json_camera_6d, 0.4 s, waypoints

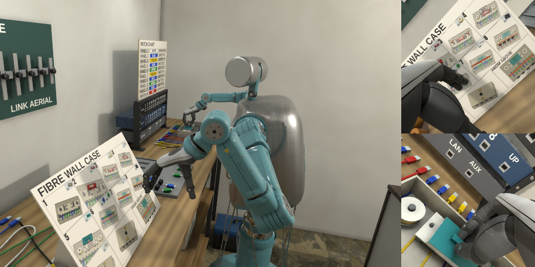R -81 -56 1887, -10 95 30, -98 -15 12, 5, tips 15 35 124, 21 54 125, 4 55 125. L -79 151 745, -8 95 30, 97 14 -18, 96, tips 15 12 123, 21 -106 124, 4 -106 125. Base. Camera 574, 8 -95 -30
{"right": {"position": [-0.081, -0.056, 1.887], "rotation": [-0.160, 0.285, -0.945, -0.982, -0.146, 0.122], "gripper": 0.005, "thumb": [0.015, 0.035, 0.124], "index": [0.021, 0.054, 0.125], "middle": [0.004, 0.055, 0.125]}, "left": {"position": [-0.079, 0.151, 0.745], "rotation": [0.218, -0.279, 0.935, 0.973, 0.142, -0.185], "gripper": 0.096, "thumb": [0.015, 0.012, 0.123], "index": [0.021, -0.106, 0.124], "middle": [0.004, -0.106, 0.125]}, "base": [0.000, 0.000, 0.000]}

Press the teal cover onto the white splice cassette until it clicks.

{"right": {"position": [-0.082, -0.054, 1.888], "rotation": [-0.160, 0.286, -0.945, -0.982, -0.147, 0.121], "gripper": 0.003, "thumb": [0.015, 0.034, 0.124], "index": [0.021, 0.054, 0.125], "middle": [0.004, 0.055, 0.125]}, "left": {"position": [-0.079, 0.151, 0.745], "rotation": [0.219, -0.279, 0.935, 0.972, 0.142, -0.185], "gripper": 0.096, "thumb": [0.015, 0.012, 0.123], "index": [0.021, -0.106, 0.124], "middle": [0.004, -0.106, 0.125]}, "base": [0.000, 0.000, 0.000]}
